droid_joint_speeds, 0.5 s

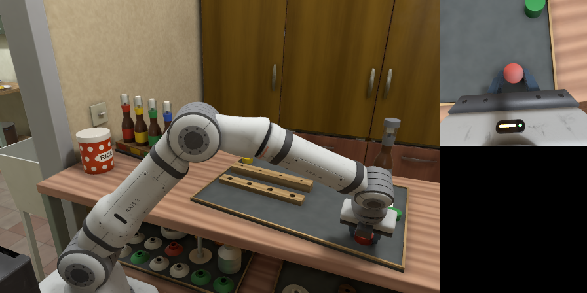R joints 69 34 80 33 55 -78, 390 -583 1156, 50 -6 -87, -13 -99 0, 42. Torso joints 590. Base. Camera -334 -500 1662, 85 37 -38, 39 -92 -1

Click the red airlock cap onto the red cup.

[-0.05, -0.19, 0.05, -0.06, 0.10, 0.14, 0.71, 0.000, 0.000, 0.000, 0.000]
